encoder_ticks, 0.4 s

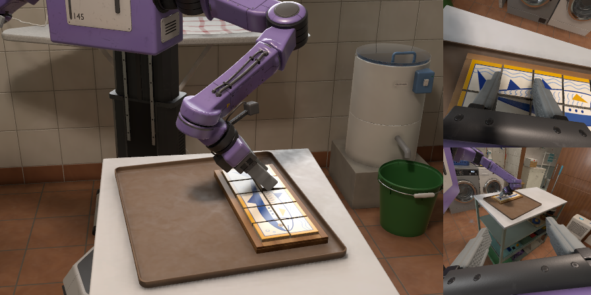R joints 137 128 52 142 115 78 -101, 321 -207 305, 22 95 -23, 93 -13 34, 94. L joints 59 76 98 97 7 136 98, 368 549 44, -42 55 -72, 80 60 0, 54. Torso joints 789. Camera 1464 895 643, -84 -34 -42, -38 93 1
3605,3507,2638,3669,3362,2930,904,94,2725,2918,3160,3147,2123,3600,3163,54,789

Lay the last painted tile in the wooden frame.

3605,3507,2638,3669,3362,2930,903,94,2731,2921,3159,3151,2119,3608,3155,69,789
